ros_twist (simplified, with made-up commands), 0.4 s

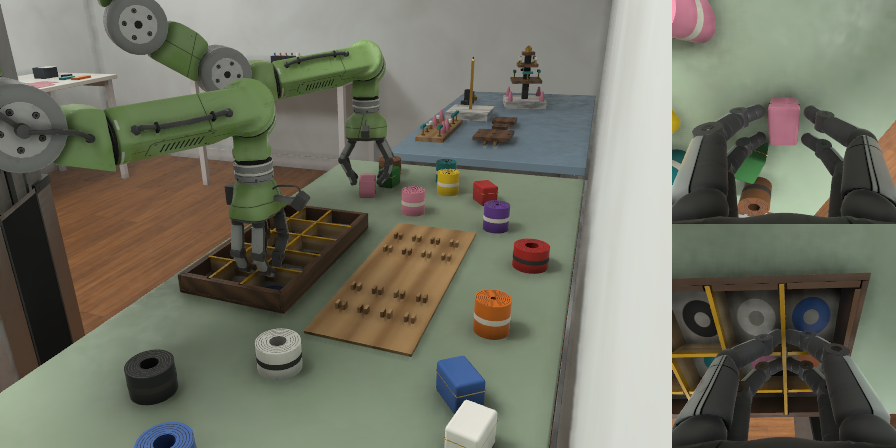R 307 -46 30, 1 0 -100, -50 -87 0, 0, tips 19 -6 145, 18 6 145, -18 7 145, -18 -6 145. L 540 348 43, 0 0 -100, -98 21 0, 42, tips 19 29 146, 18 -29 146, -18 -29 147, -18 30 147. Base. Camera 349 -888 439, 9 92 -38, 99 -11 -3

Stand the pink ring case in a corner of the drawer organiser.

right_twist: {linear: {x: 0.000, y: -0.002, z: 0.009}, angular: {x: 0.00, y: 0.00, z: 0.00}}
right_gripper: {position: 0.000}
right_thumb: {thumb_x: 0.000, thumb_y: -0.079, thumb_z: 0.053}
right_index: {index_x: 0.000, index_y: 0.109, index_z: 0.083}
right_middle: {middle_x: 0.000, middle_y: 0.109, middle_z: 0.086}
right_ring: {ring_x: 0.000, ring_y: -0.108, ring_z: 0.087}
left_twist: {linear: {x: 0.000, y: 0.000, z: -0.005}, angular: {x: 0.00, y: 0.00, z: 0.00}}
left_gripper: {position: 0.033}
left_thumb: {thumb_x: 0.000, thumb_y: -0.014, thumb_z: 0.000}
left_index: {index_x: 0.000, index_y: 0.015, index_z: -0.001}
left_middle: {middle_x: 0.000, middle_y: 0.016, middle_z: 0.000}
left_ring: {ring_x: 0.000, ring_y: -0.018, ring_z: -0.001}
cmd_vel: {linear: {x: 0.000, y: 0.000}, angular: {z: 0.000}}
